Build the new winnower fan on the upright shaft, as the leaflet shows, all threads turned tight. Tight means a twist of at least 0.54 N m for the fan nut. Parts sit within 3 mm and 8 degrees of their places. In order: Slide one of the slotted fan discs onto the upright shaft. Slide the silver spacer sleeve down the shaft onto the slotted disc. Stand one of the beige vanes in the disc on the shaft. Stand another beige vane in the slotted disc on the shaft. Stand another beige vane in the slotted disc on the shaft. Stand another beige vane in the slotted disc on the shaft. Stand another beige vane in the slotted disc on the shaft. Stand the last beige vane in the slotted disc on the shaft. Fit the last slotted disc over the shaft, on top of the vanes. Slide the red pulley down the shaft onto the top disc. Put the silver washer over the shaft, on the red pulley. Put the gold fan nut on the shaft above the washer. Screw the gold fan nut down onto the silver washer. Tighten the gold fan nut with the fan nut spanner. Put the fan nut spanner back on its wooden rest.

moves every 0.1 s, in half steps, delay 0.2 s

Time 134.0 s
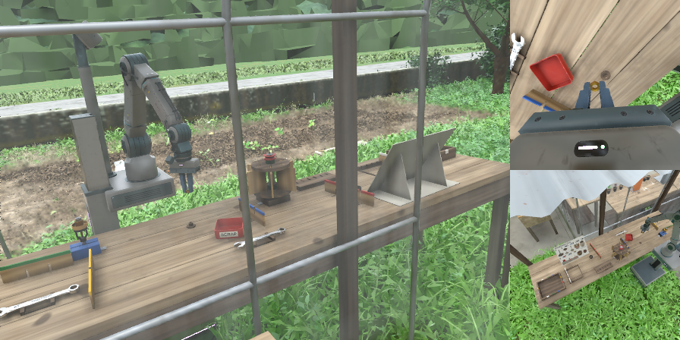C517 R427622597500600500403500524016e379502636

R608470590500434500500
R608470592502434500500
R608470590502434500500
R610470590502432498500
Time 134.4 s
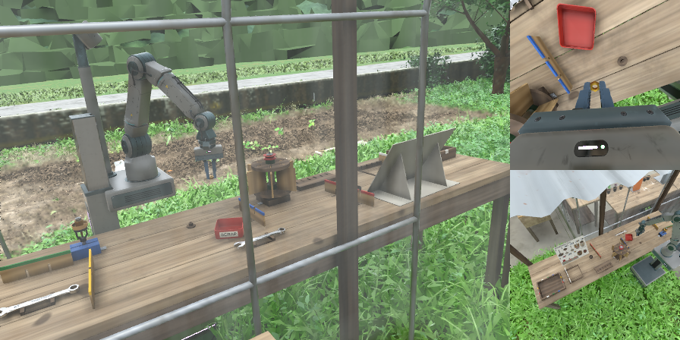C517 R449616615500600499403500478016e385502641

R610470590500432498500
R610470592500432498500
R610470592500434500500
R608470592500434500500
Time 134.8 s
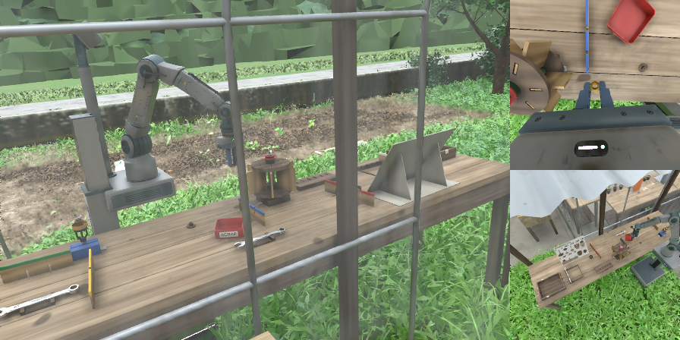C517 R470610633500600500424500436016e395505643

R608470592502434498500
R606472590502434498500
R591476576500444498500
R571482559500456500500
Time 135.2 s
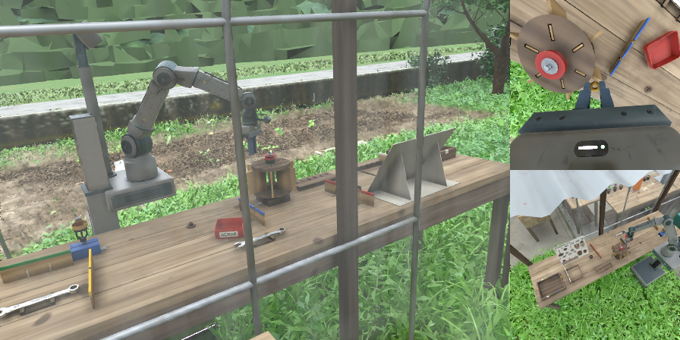C517 R492604652500600500460500408016e408513644

R539488535500476500500
hold
R502500500
R498500498500500498500
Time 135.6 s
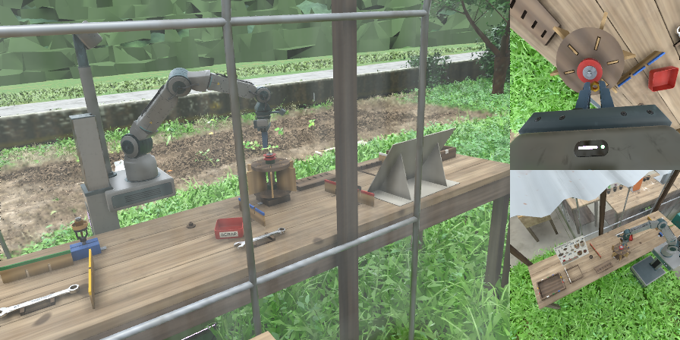C517 R504601662500600500485500401016e420522647

R500500498
hold
R506504502
R516512510
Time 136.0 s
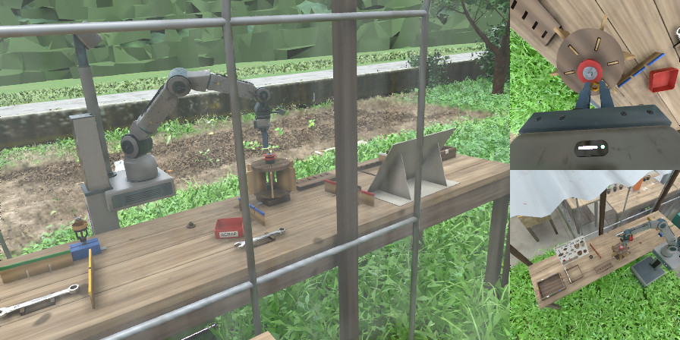C517 R504601662500600500486500401016e420521647

R520522514
R516526510
R508522504500500498500
R502510502
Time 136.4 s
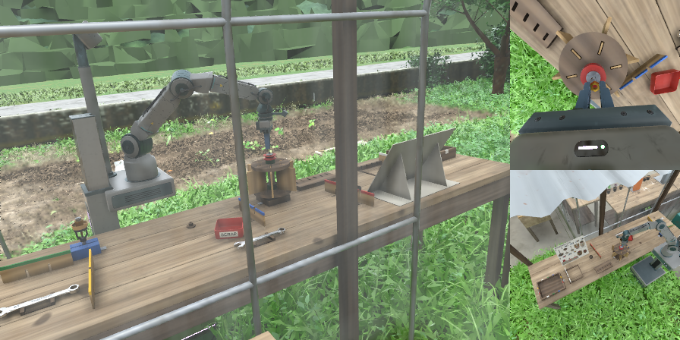C517 R507604664500600500486500401016e422524648

hold
hold
hold
R500504500502500500500
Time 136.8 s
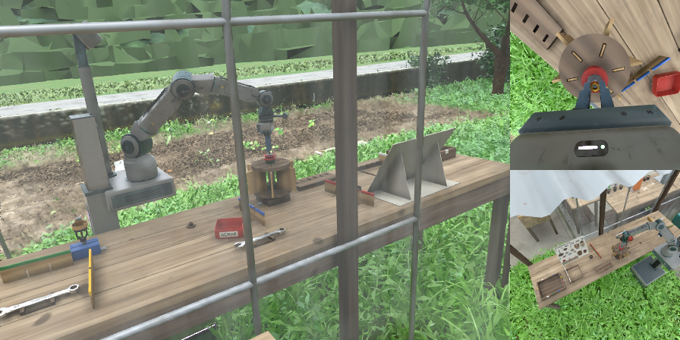C517 R507606664501600500486500401016e423525648

R500510500502500502500
R500514500
R500514500
hold
R500502500
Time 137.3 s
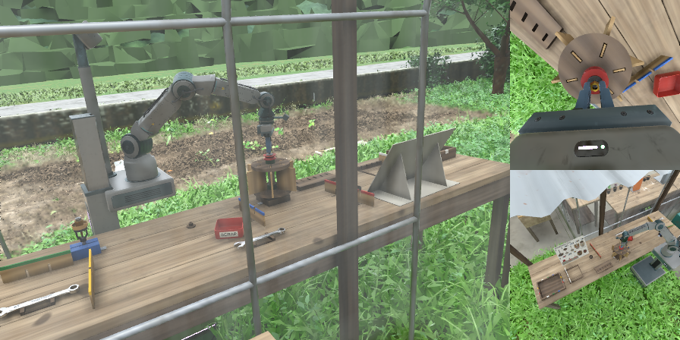C517 R507608665500600501486501401016e424526648

hold
hold
R500502500500550500500
R500502500500600500500
R500502500500628500500
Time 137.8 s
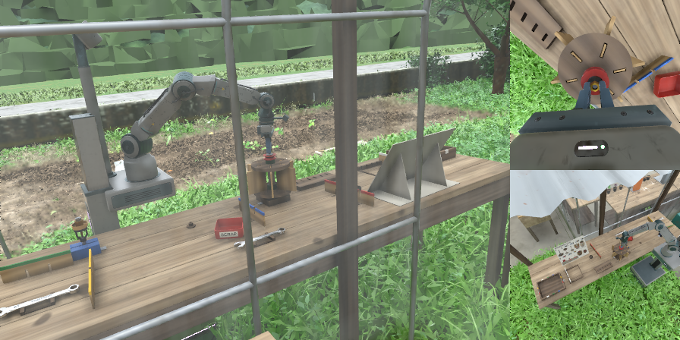C517 R507608665500600501484501401016e424526648

R500502500500630500500
R500502500500630502500
R500502500500630502500
R502502500500630502500
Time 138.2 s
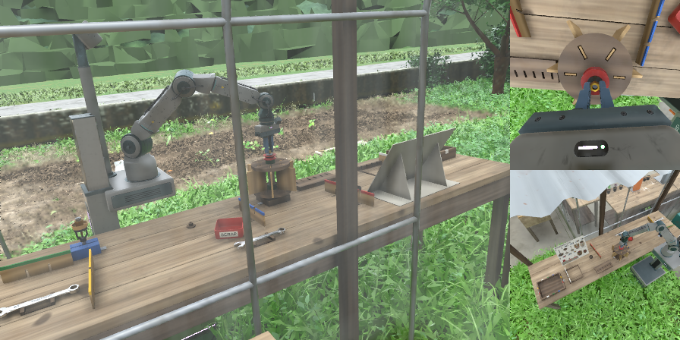C517 R508608665501600501421501438016e424524654

R502502500500632502500
R502502498500632500500
R500502498498630500500
R500502498500630502500
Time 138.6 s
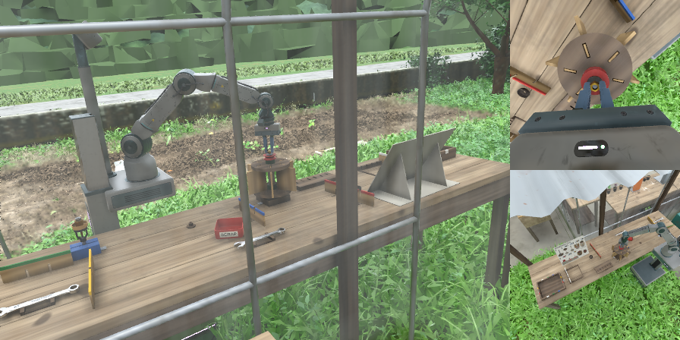C517 R508608665501600501406501534016e424522660

R500502498500630502500
R500502498500630502500
R500502498500630502500
R500502498500630502500
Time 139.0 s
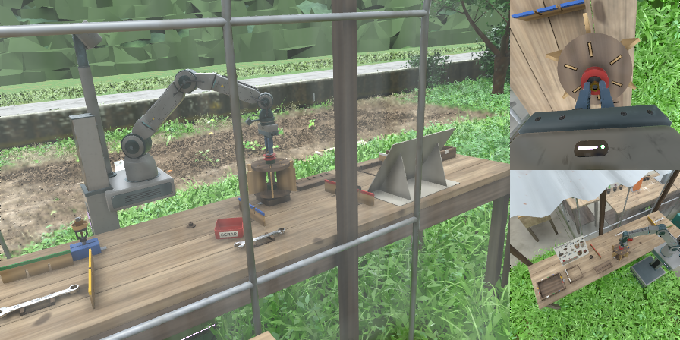C517 R508608665501600501468500595016e424522667

R500502496498630502500
R500502496498632502500
R498502496500632500500
R498502498498630500500e502504524
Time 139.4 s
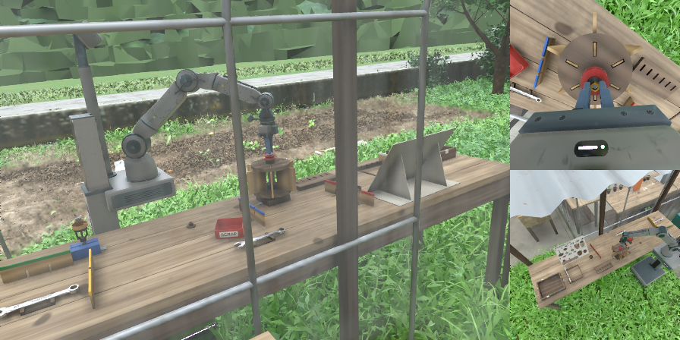C517 R508608665500600500554499584016e425522673

R498500498498630500500
R498500498500630500500
R498500498500630500500
R498500498500630502500
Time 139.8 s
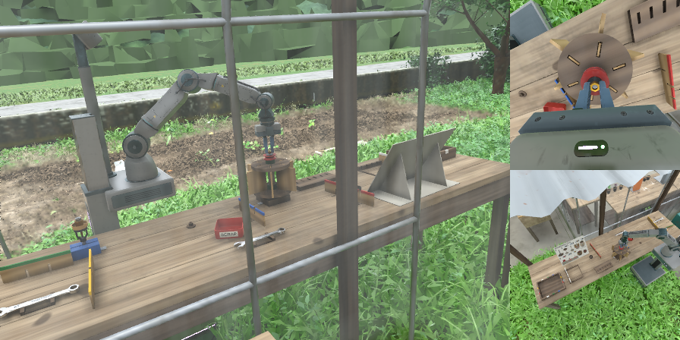C517 R508608664500600501599500510016e425523679

R498500498500632502500
R498500498500632500500
R498500498498630500500
R500500498498630502500
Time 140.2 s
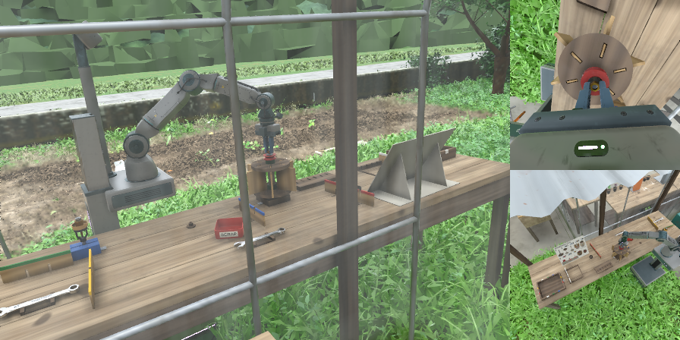C517 R508608665500600501570501429016e426525685

R500500498500622502500
R500500498500582500500
hold
hold
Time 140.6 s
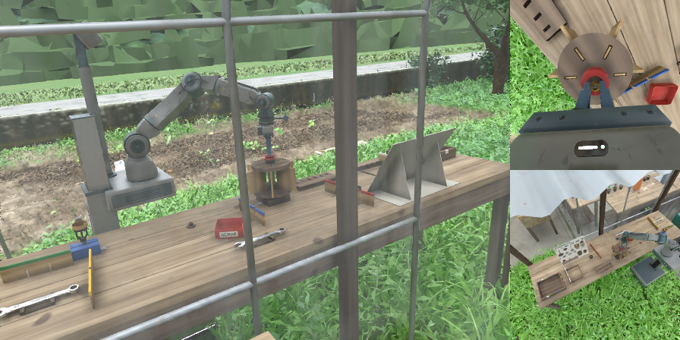C517 R507609665500600502492502400016e427528691

hold
R500500498498500500514
hold
hold
R500500498500498500500
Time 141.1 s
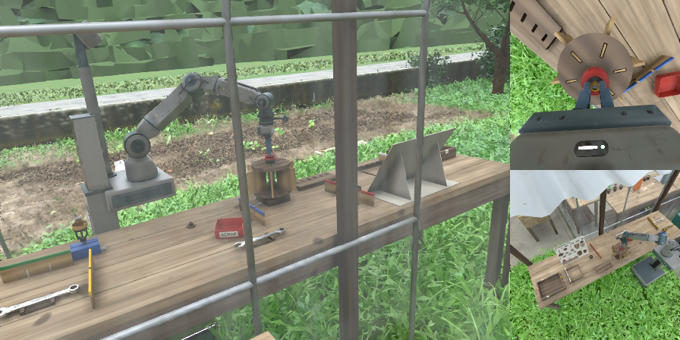C517 R507609665500600501485501401016e427529692

hold
hold
hold
hold
R500500500500472500500
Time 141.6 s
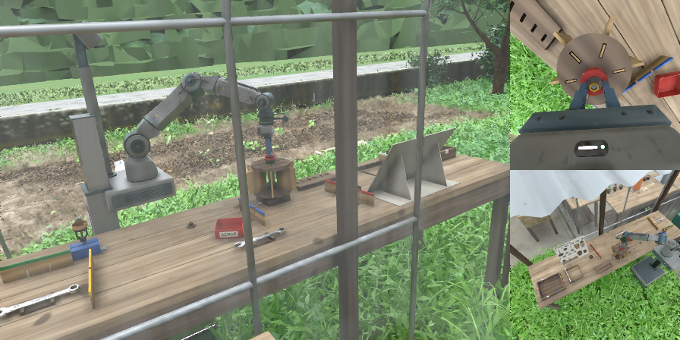C517 R507609664500600501485501401030e427529692

R500500500500426500500
R500500498500386500500
R500498498500372500500
R500500500500370500500
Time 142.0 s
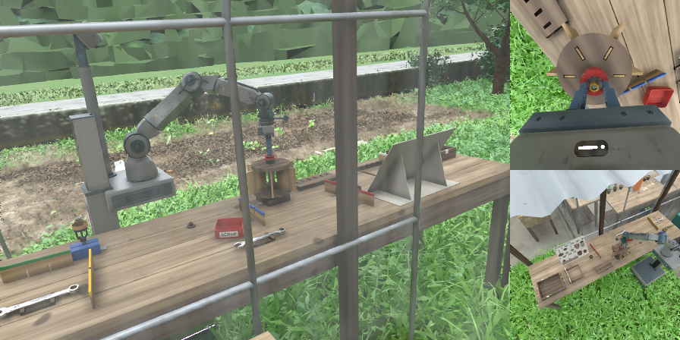C517 R508609664500600501517501401030e427528691

R500500500500370500500
R500500500500368500500
R500500498500370500500
R502500500500370500500
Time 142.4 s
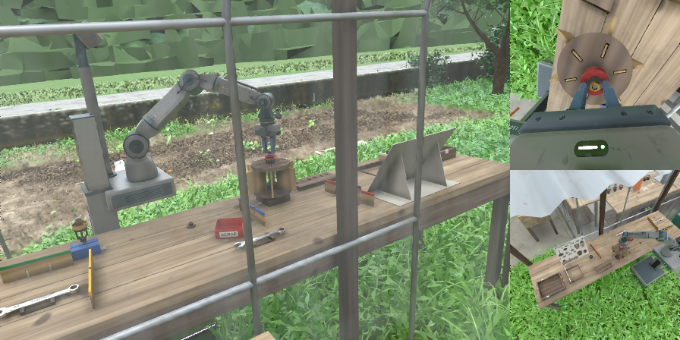C517 R508609664500600500582500442030e426525685

R502500500500370500500
R502500502502370500500
R500500500500370502500
R500500500500370500500
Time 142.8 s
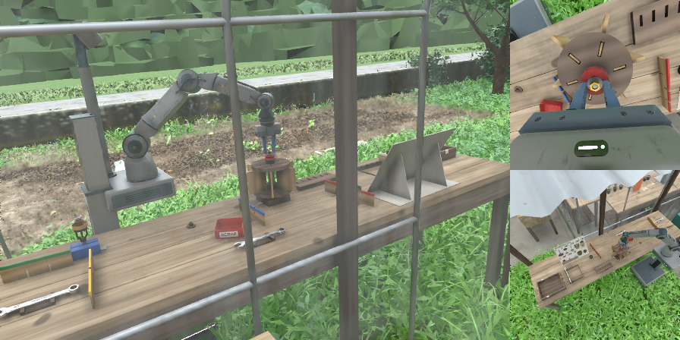C517 R508609664501600500596499528030e425523678

R500500502500368500500
R500500502500370500500
R500500502500370500500
R500500502500370500500
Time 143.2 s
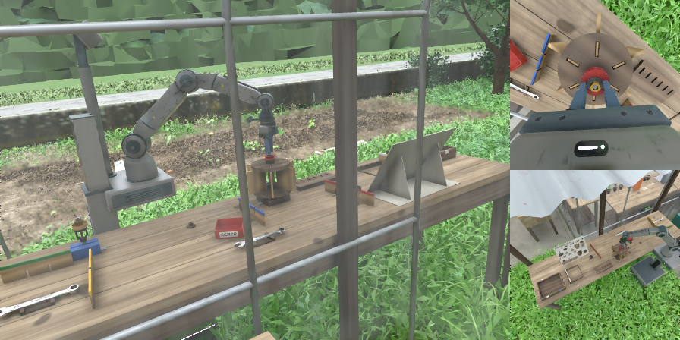C517 R508609664501600500527500596030e425522672

R500500500500370500500
R500500500500370500500
R498500502500370500500
R498500502500368500500
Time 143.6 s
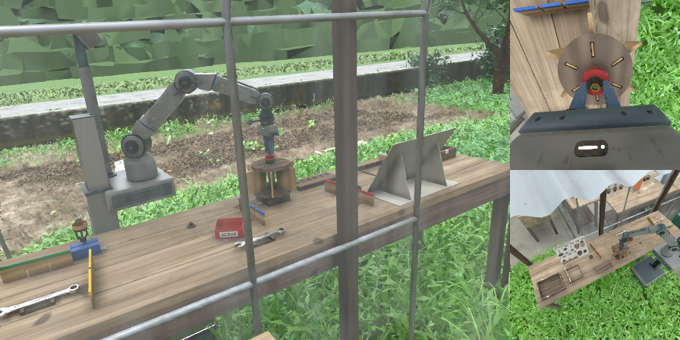C517 R508609665501600500452500588030e424522666

R498500500500368500500
R500500500500370500500
R500500500500370500500
R498500502502370500500
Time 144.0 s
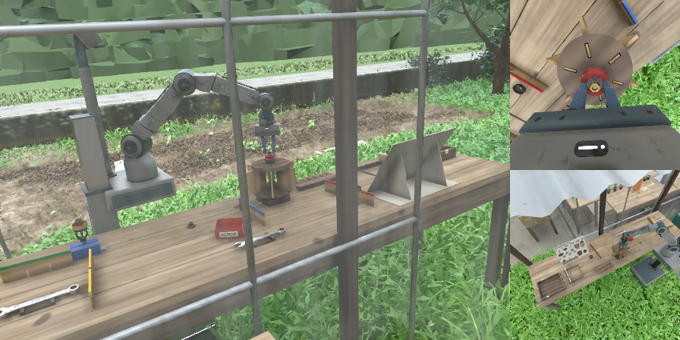C517 R508609665501600500401501516030e424523660

R498500500502370500500
R498500498500370500500
R500500498500370498500
R500500500500396498500
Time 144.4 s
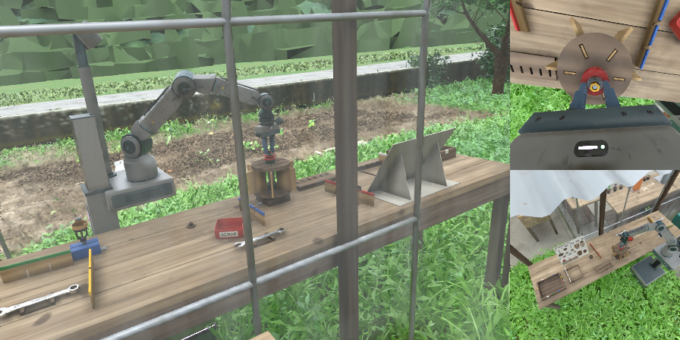C517 R507609665500600501433501425030e424524653

R500500500500444500500
hold
hold
hold
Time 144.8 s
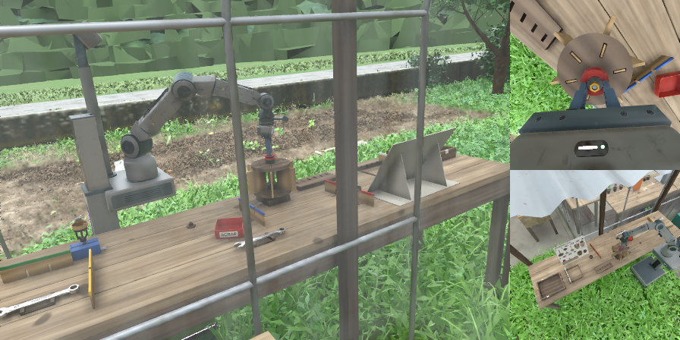C517 R507609664500600501485501401030e424526648

hold
hold
R500500500500500500470
hold
hold
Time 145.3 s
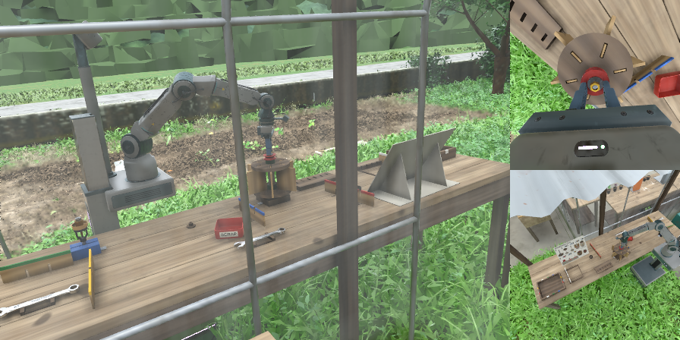C517 R507609665500600501485501401029e424526648

hold
R500500500500526500500
R500500500500574500500
R500500500500614500500
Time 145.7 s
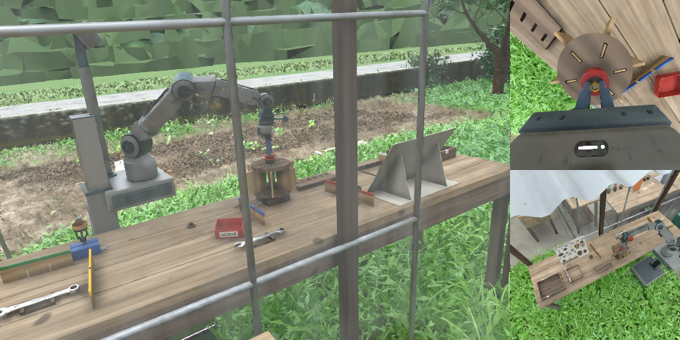C517 R507609665500600501485501401016e424526648

R500500500500628500500
R500500500500630500500
R500500500500630500500
R500500500500630500500
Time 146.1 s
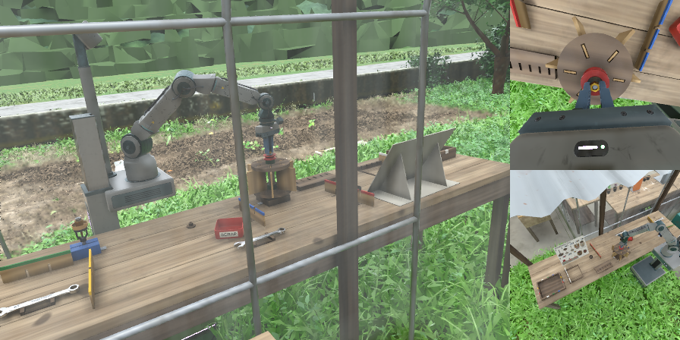C517 R508609665501600501429501430016e424524653

R502500500500630502500
R502500500500630502500
R502500498500632500500
R500500498500632500500
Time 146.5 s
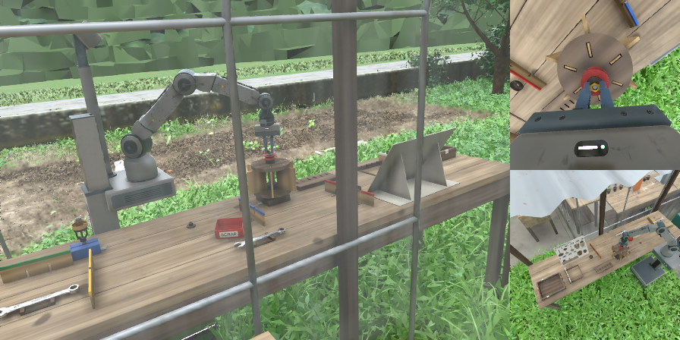C517 R508609665501600501403501523016e424523660

R500500498500630500500
R500500498500630502500
R500500498500630502500e504502524
R500500498500630502500
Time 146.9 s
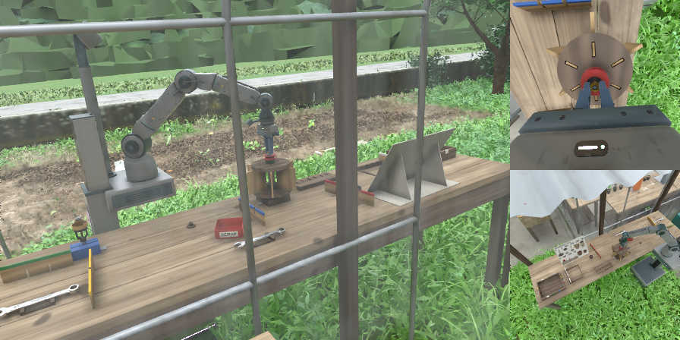C517 R508609665501600501457500590016e424522666

R500500498500630500500
R500500496498630500500
R500500496498630500500
R498500496500632500500
